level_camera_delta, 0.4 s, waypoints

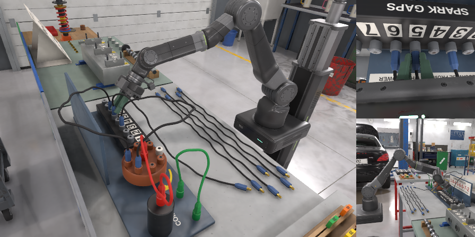R -202 498 764, -50 75 -43, 67 2 -74, 14. Base. Camera 590, 4 57 82, 100 -6 0

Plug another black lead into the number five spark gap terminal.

R501498501500500500515 B500500500
